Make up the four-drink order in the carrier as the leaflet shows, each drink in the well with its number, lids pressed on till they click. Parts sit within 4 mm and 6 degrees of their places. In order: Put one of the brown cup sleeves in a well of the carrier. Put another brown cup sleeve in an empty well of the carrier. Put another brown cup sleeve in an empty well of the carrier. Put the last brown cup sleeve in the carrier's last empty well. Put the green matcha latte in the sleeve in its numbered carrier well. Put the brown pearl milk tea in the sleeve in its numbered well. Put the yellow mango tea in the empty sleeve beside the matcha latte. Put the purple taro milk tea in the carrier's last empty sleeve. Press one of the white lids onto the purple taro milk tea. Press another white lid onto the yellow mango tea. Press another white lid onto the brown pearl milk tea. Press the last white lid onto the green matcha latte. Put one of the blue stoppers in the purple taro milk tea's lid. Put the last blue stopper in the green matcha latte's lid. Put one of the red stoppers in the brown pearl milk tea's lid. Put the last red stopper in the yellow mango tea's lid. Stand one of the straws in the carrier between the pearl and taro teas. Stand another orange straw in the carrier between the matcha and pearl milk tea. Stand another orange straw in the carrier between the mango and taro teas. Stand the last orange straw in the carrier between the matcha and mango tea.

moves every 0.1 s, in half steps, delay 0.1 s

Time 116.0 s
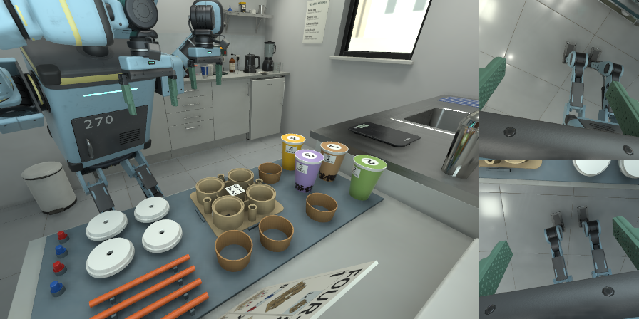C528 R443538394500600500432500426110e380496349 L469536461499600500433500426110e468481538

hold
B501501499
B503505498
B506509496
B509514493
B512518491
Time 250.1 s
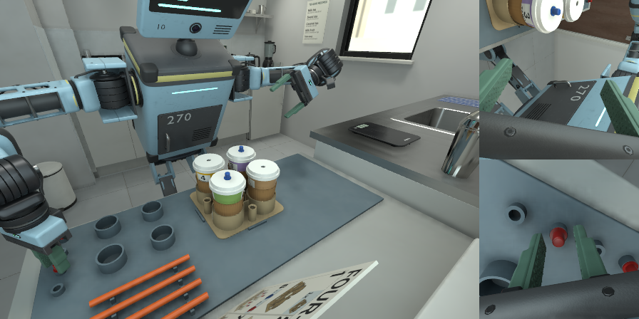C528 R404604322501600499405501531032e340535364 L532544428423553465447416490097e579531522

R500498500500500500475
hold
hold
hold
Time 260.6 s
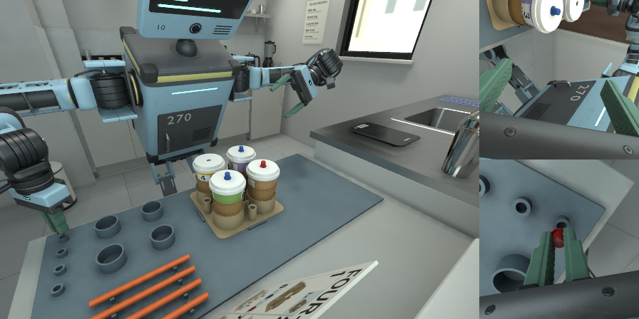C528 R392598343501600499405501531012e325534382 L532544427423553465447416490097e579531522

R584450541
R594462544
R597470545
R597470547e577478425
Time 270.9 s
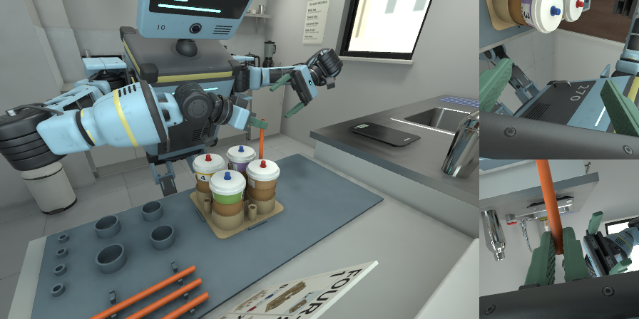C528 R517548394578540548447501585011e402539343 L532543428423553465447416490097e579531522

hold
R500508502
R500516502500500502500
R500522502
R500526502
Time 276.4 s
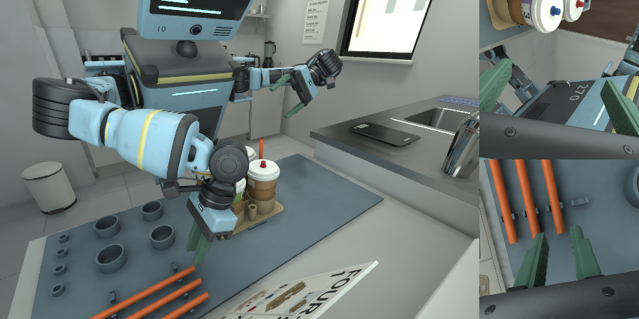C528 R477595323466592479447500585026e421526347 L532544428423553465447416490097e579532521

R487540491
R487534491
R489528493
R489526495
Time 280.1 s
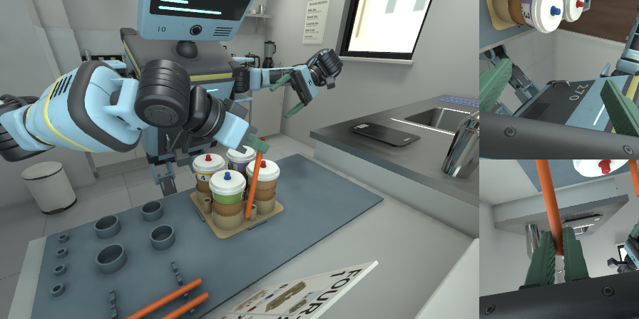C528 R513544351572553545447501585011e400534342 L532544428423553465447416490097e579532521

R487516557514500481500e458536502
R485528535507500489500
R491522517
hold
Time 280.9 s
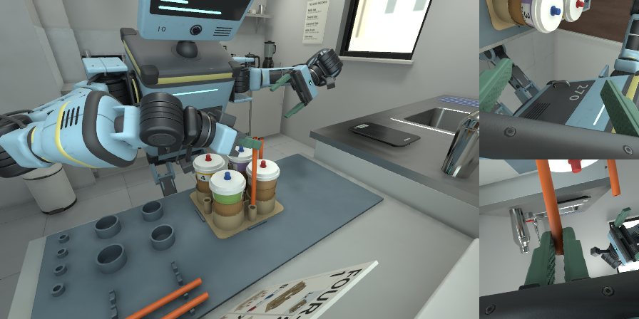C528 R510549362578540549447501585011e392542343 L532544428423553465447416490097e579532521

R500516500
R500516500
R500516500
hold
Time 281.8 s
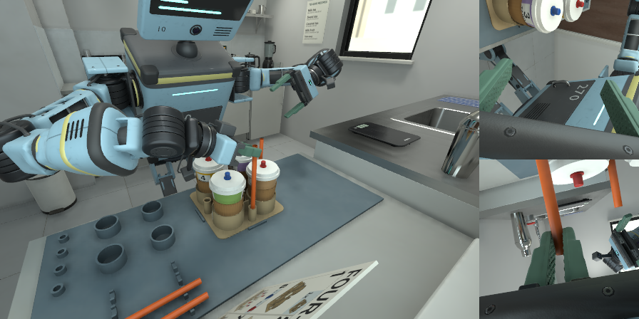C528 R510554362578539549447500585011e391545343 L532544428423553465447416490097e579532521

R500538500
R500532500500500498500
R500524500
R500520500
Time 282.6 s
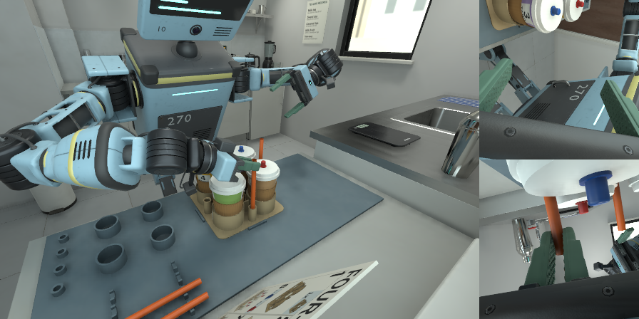C528 R510563362578539549447501585011e391551344 L532544428423553465447416490097e579532521

R500502500500500500515
hold
hold
hold
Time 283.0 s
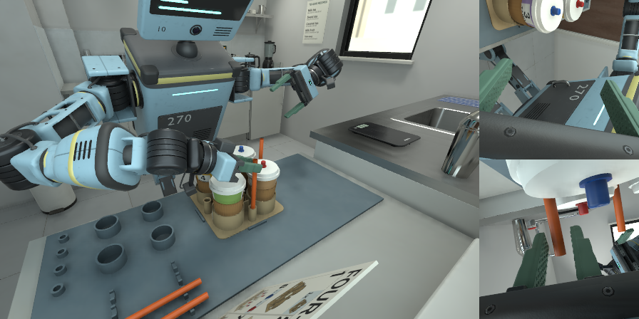C528 R510563362578539548447501585026e391551344 L532544428423553465447416490097e579532521

hold
hold
R485484489
R470468481500500502500
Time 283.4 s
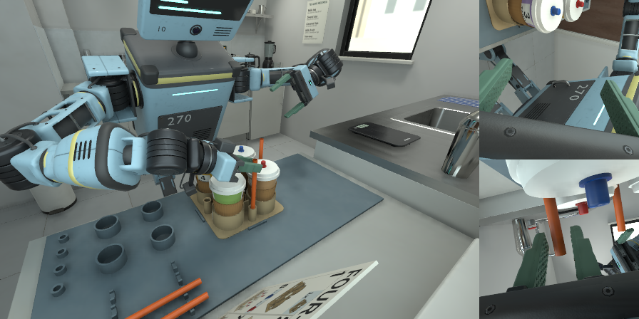C528 R510563362578539549447501585026e391551344 L532544428423553465447416490097e579532521

R468470479495500511500
R476484482488500519500
R484496483482500526500
R487502485481500532500
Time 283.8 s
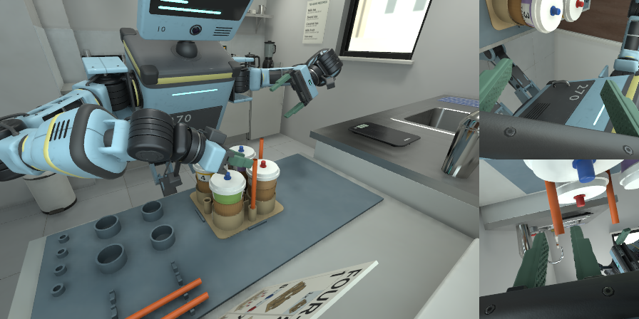C528 R504558358574549546447501585026e387545343 L532544428423553465447416490097e579532521

R487506485481500534500
R486508483481500532500e526448498
R486510479479500532500
R486510475479500532500
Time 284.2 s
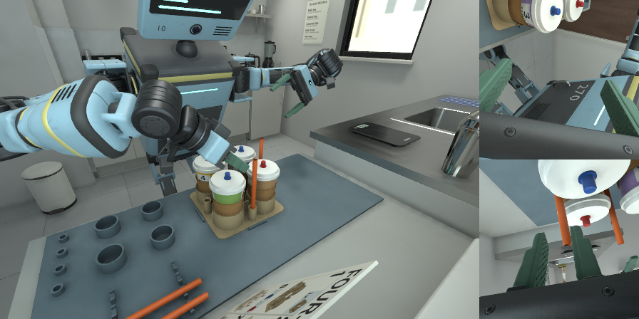C528 R501559354560571537447500585026e392534342 L532543428423553465447416490097e579532521

R484514473479500534500
R483512469479500534500
R483516465479500532500
R483520463479500532500
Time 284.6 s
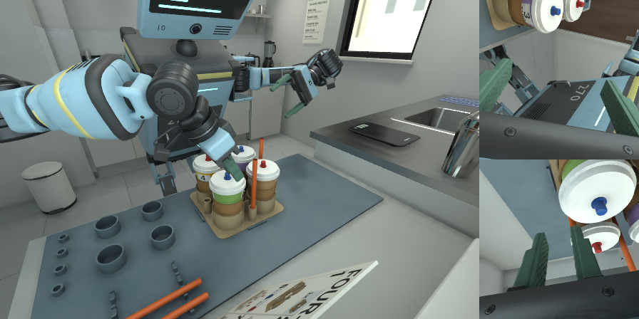C528 R497562348540588525447500585026e398526343 L532544428423553465447416490097e579531522

R482524459479500532500
R482528455481500532500
R482534451481500534500
R479540448479500534500
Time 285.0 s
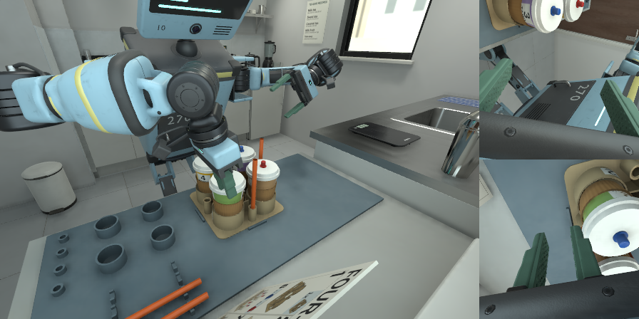C528 R493568339518598511447500585026e406521344 L532544428423553465447416490097e579531522

R477544446479498532500
R477550444479500532500
R475554446479500532500e543502510
R475556450479500532500
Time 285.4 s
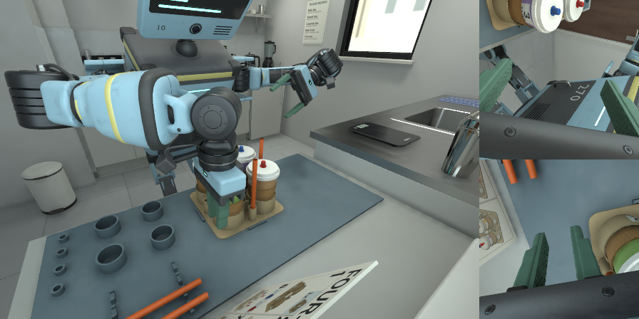C528 R489576329496600498447499585026e416521346 L532544428423553465447416490097e579531522

R474556454479500532500
R474556458479500530500
R477554466484498524500
R480544478490498517500
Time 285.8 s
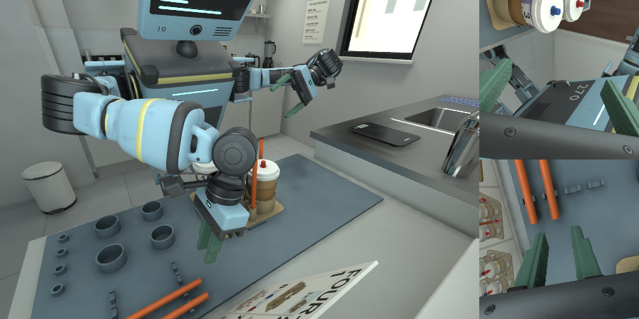C528 R483590318471594482447500585026e425524348 L532544428423553465447416490097e579532521

R489526489495500509500
hold
hold
R500500500
R498502498
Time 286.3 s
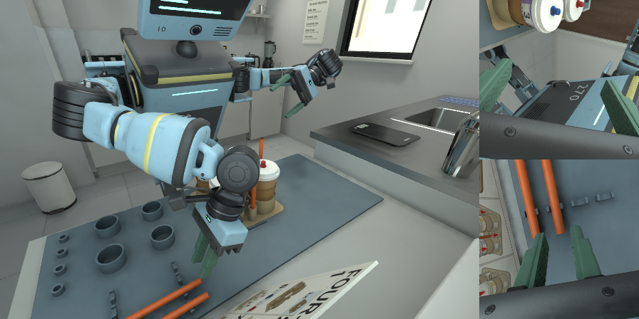C528 R481594316466592479447500585026e428528349 L532544428423553465447416490097e579532521

R494518497498500500500
R489534495
R487538493
R489534491
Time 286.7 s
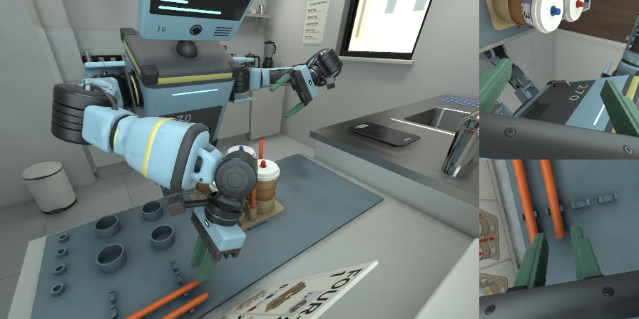C528 R480598315466591478447500585026e427529348 L532544428423553465447416490097e579532521

R489530493
R489524495
R494514497
R498506498
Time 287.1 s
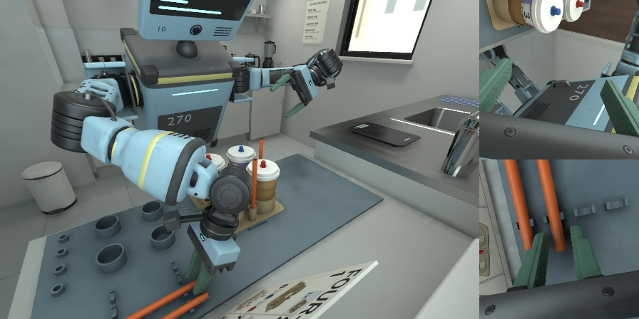C528 R478605314466591478447500585026e426533348 L532544428423553465447416490097e579532521

hold
R500500500500500498475
hold
R500498500500500500500
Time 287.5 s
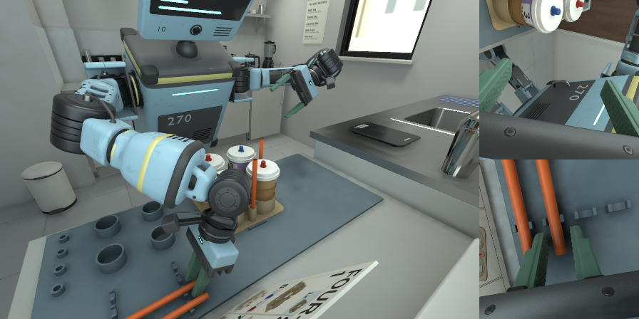C528 R477605313466591478447501585020e425533348 L532544428423553465447416490097e579532521

hold
hold
hold
R500476502
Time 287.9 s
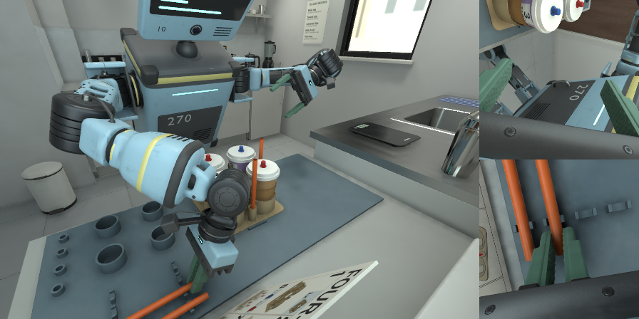C528 R477605313466591478447501585011e425533348 L532544428423553465447416490097e579532521

R499450508502500496500
R494430527509500485500
R490426547518500474500
R488424561521500470500
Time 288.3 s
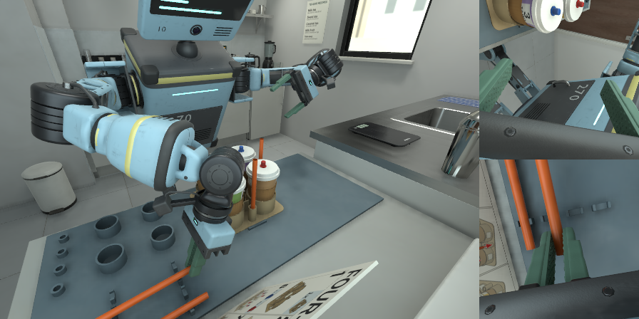C528 R477594317473594481447501585011e420528346 L532544428423553465447416490097e579532521

R484428572521500468500e411464488
R483432578521500468500
R482434584523502468500
R482438588523500468500
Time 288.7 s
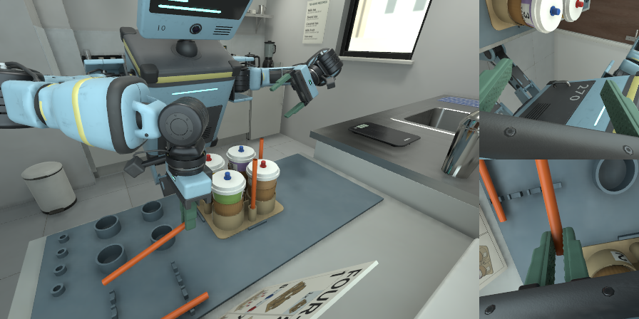C528 R473579333496600496447502585011e401520344 L532543428423553465447416490097e579531522

R484438590521500468500
R484440592521500468500
R485440596523500468500
R485442598523500468500e433500514
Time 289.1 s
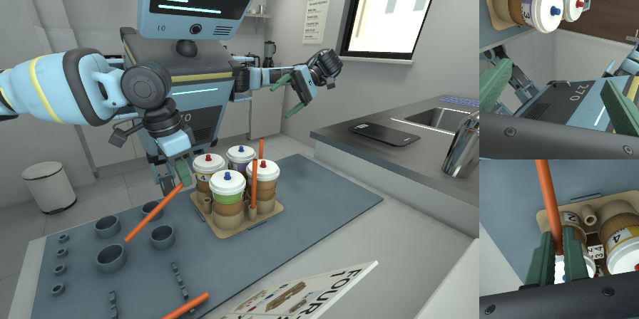C528 R470567349517598508447502585011e384519344 L532544428423553465447416490097e579531522

R487444600523500468500e435500516
R491446601523500468500e443506515
R495446601523500468500e451508515
R499448600523500468500e457506514
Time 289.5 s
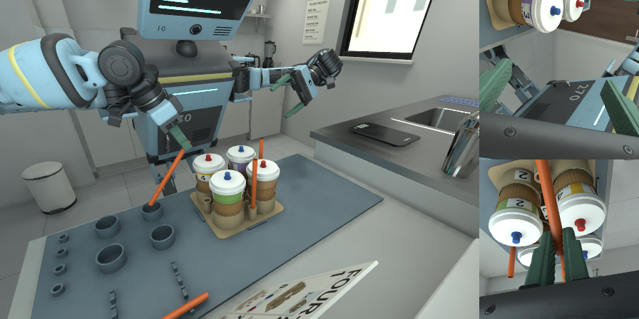C528 R467554373542587525447501585011e370520348 L532544428423553465447416490097e579532522

R503450600521498468500e465504511
R511456597521498468500
R521462593523500466500
R536470583523500466500
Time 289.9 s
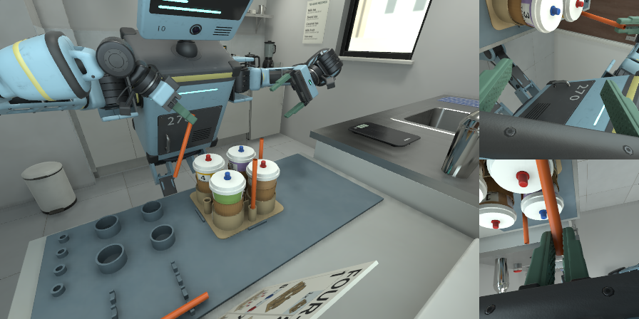C528 R469544394561571537447502585011e364520350 L532543428423553465447416490097e579532521

R550482568523500468500
R563502532521498468500e535526483
R568522500519498470500e529540483
R552536479514500479500
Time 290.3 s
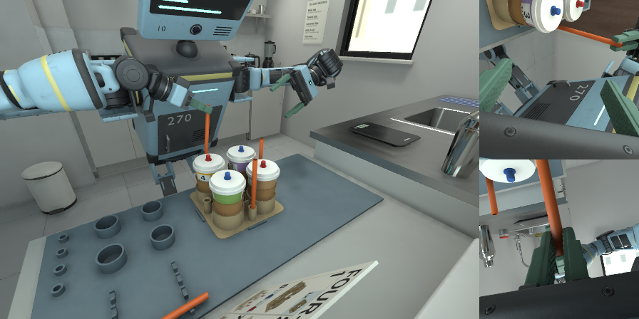C528 R480542405574548546446501584011e368524348 L532544428423553465447416490097e579532521

R530538475507502489500
R512524483
hold
hold
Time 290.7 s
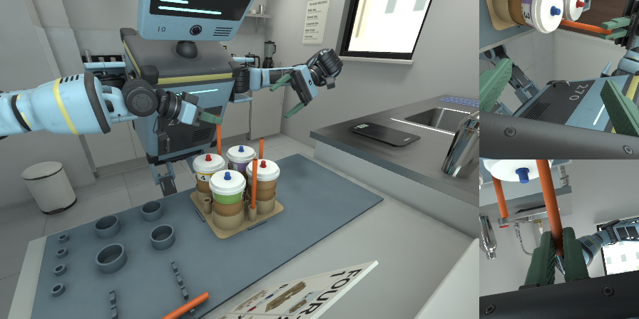C528 R485548401578541548447501585011e371531346 L532544427423553465447416490097e579532521

hold
R500510500502500500500
R502518500
R502524500
R500526502
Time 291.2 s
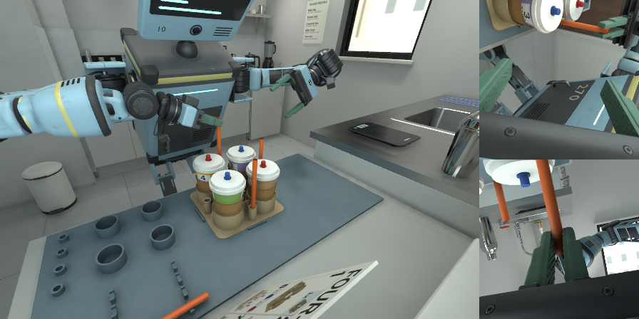C528 R486550401578540548447501585011e371532346 L532544428423553465447416490097e579532521

R500534502
R500540500
R500540500
R500532500
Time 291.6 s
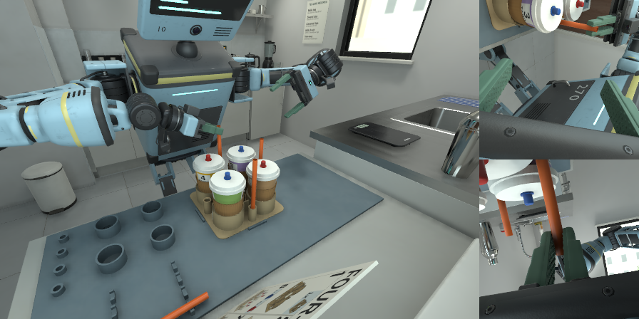C528 R486556401578540548447501585011e371536346 L532544428423553465447416490097e579532521

R500524500
R498518500
R500510500
R500504500
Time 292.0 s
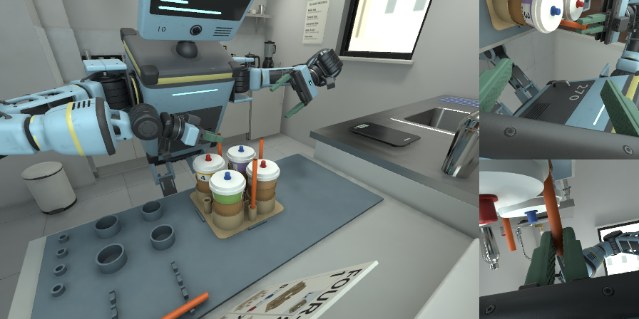C528 R486563401578540548447501585011e371538346 L532544428423553465447416490097e579532521

hold
hold
R500502500500500500515
hold
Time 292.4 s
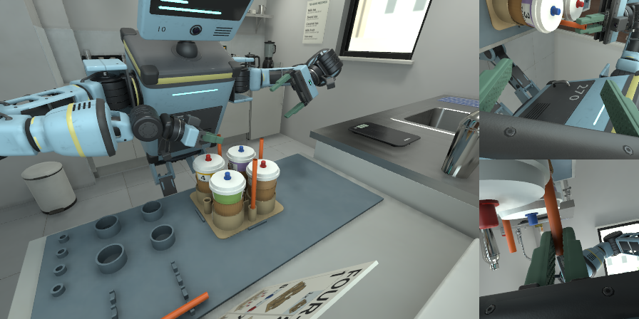C528 R486564401578540548447501585012e371539346 L532544428423553465447416490097e579532521

hold
hold
R500498500
hold
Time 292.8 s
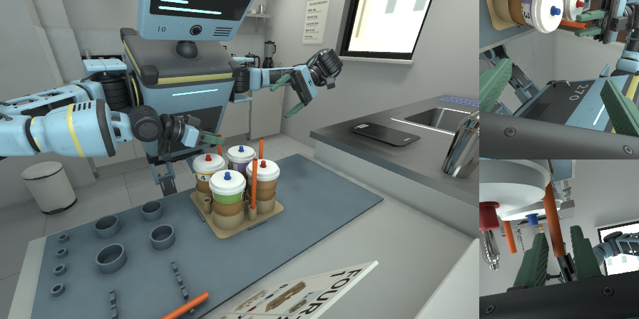C528 R486564401578540548447501585026e371539346 L532544428423553465447416490097e579532521

hold
hold
hold
hold
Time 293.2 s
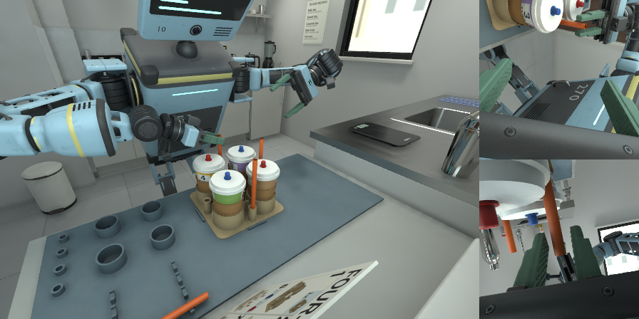C528 R486564401578540548447501585026e371539346 L532544428423553465447416490097e579532521

hold
hold
hold
R485484489
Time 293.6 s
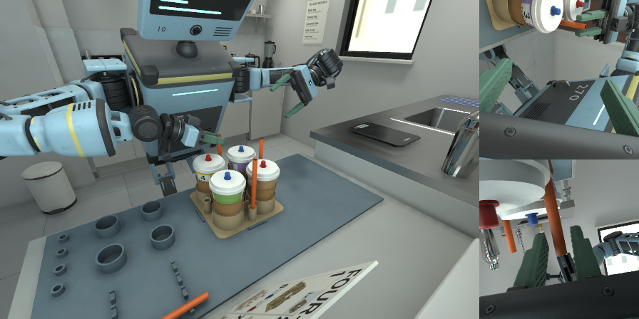C528 R486564401578540548447501585026e371539346 L532544428423553465447416490097e579532521

R470470479500500502500
R467468473495500511500
R473478468488500519500e478464506
R482488457484500526500e500460502
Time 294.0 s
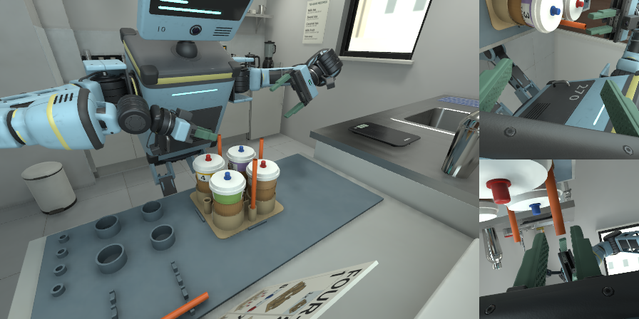C528 R481559397576543548447500585026e365537348 L532543428423553465447416490097e579532521

R489496447481500530500
R494502438479500532500
R500506430479500532500
R503512425481500532500
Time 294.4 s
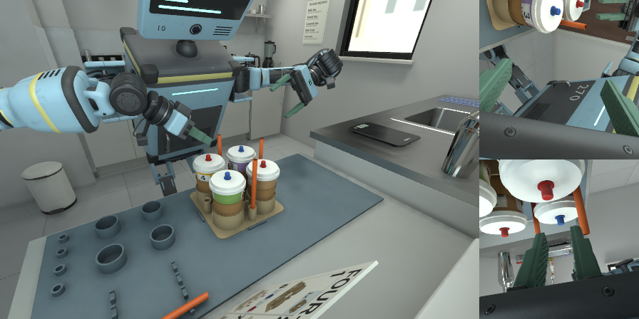C528 R478557385563567539447500585026e367529348 L532544428423553465447416490097e579532522

R507516421479500534500
R510520417479500534500e555470489 Le500500502
R512522413479500532500e559472491
R514526412479500532500e562474492
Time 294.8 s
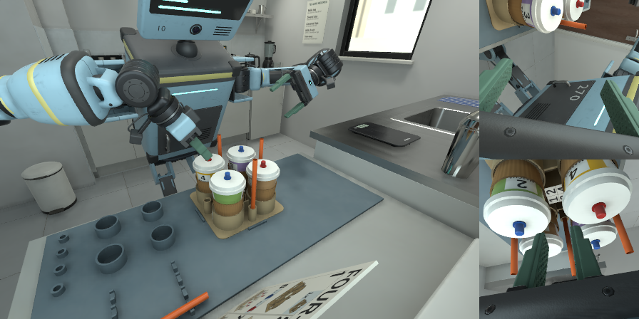C528 R479560370547583530447500585026e377523345 L532544428423553465447416490097e579532522

R516530410479500532500
R518534410479500532500
R518536410477500532500
R518540410477500532500
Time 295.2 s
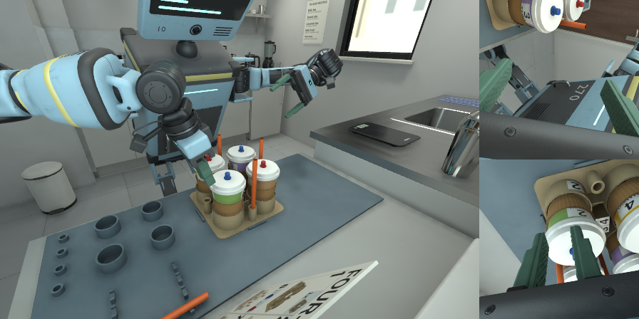C528 R483567348523596515447499585026e391519344 L532544428423553465447416490097e579532521

R518542412479500532500
R516546414479500532500
R514548416477500532500
R511550421477500532500
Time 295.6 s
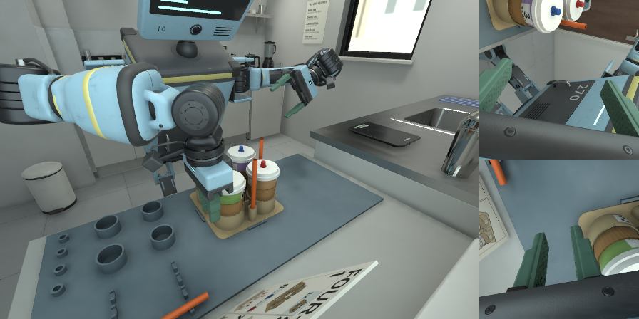C528 R486576330499600500447499585026e409519345 L532544428423553465447416490097e579532521

R509554425477500532500
R504556431477500530500
R499558440479500530500
R494554452482500524500
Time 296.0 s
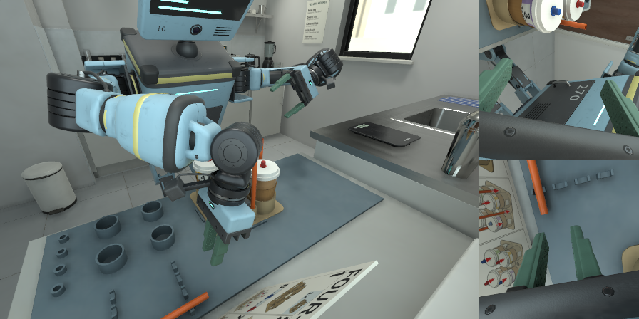C528 R487587314476596485448500585026e427524349 L532544428423553465447416490097e579532521

R491548469488498517500
R492530483
hold
R500502498498500500500
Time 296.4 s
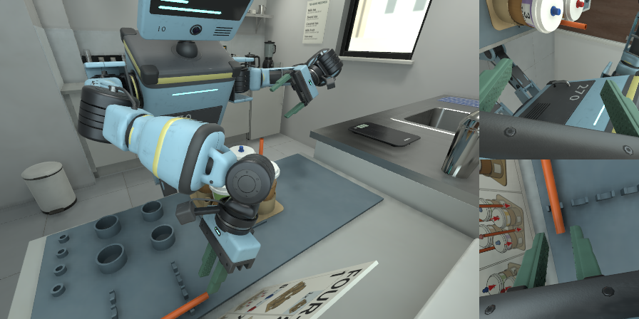C528 R486595309466591479447500585026e436530352 L532544427423553465447416490097e579532521

hold
R500504500
R494518497
R487532493500500498500
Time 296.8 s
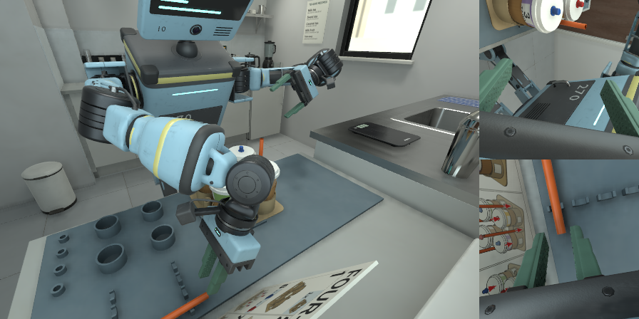C528 R485595309465591478447500585026e436530353 L532544428423553465447416490097e579532521

R485536493
R487532493
R491528495
R491524495
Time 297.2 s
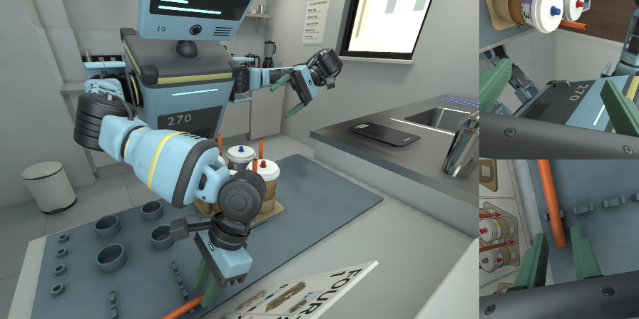C528 R483603307466592478447501585026e434534351 L532544428423553465447416490097e579532522

R494516497
hold
hold
R500500500500500500475
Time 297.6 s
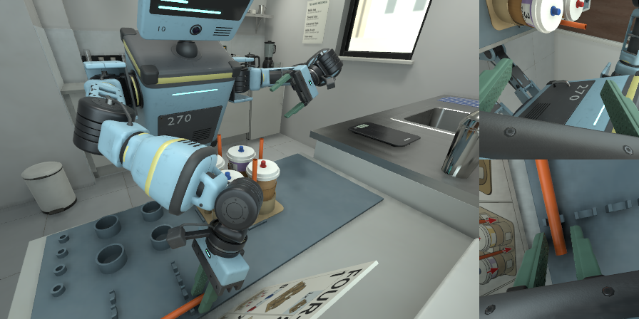C528 R482605306466592478447501585026e433535351 L532544428423553465447416490097e579532522

hold
R500500500
hold
hold
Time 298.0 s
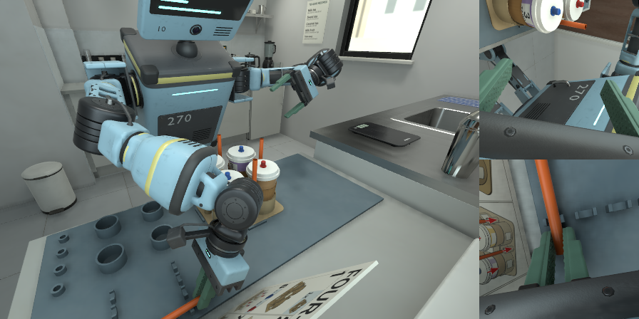C528 R482605306466592478447501585011e433535351 L532544428423553465447416490097e579532522

hold
R500476502e496476500
R499450506502500496500
R497434516509500485500
R495432529518500474500
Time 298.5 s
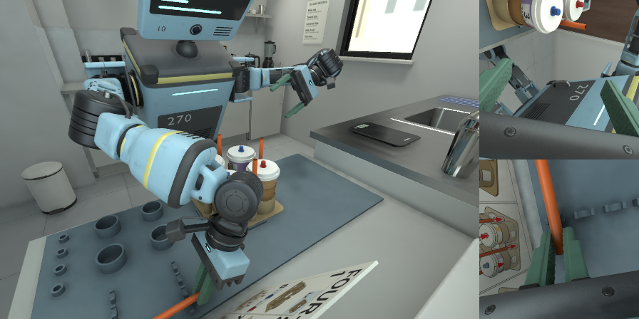C528 R482600307467592478447501585011e432531350 L532544427423553465447416490097e579532522

R495428535519500470500
R494426541521500468500
R494428547521500468500
R492428549521500468500
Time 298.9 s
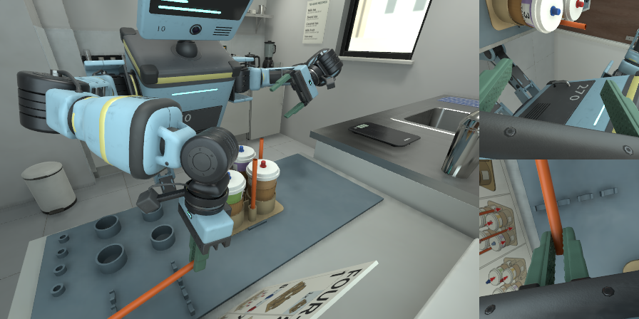C528 R481585314487599490447502585011e416522345 L532544427423553465447416490097e579532522

R493430551521500468500
R493432555521500468500
R491434559521500468500
R492436563521500468500
